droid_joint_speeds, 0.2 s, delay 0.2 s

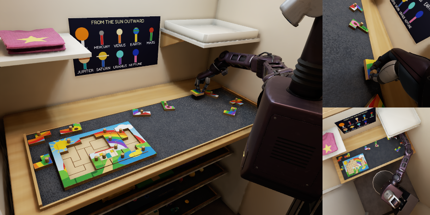R joints 56 84 -69 51 129 -59 -67, 407 -594 63, 0 0 -100, 94 33 0, 6, tips 12 29 105, 20 48 106, 6 48 105, -8 34 53, -18 33 47. Torso joints 624. Base. Camera 135 515 572, 35 -79 -49, -89 -44 7

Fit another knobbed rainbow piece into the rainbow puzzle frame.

[0.04, 0.06, -0.01, 1.06, -1.16, 0.63, 1.92, 1.00, 0.000, 0.000, 0.000, 0.000, 0.000, 0.000, 0.000, 0.000, 0.000, 0.000, 0.002, -0.006, -0.001, 0.003, -0.006, 0.000, 0.000, 0.000, 0.00]
